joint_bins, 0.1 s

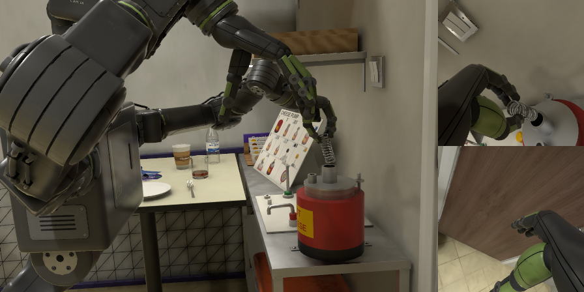R joints 129 55 -77 116 -83 103 -118, 379 -210 424, 0 0 -100, 100 0 0, 96, tips 15 -12 123, 21 106 124, 4 106 125, -13 107 122, -28 104 102. L joints 89 44 -67 113 39 -111 78, 536 247 302, 26 16 -95, -82 -48 -31, 18, tips 16 -30 124, 24 -63 125, 6 -64 125, -10 -42 56, -22 -42 51. Torso joints 340. Base. Camera 356 -837 501, -7 98 -19, 100 6 -6

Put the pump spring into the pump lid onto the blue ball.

128 128 128 128 128 128 128 255 128 128 128 128 128 128 128 128 128 128 128 128 128 128 128 128 128 128 127 128 128 127 9 128 128 128 128 128 128 128 128 128 128 128 128 128 128 128 128 128 128 128
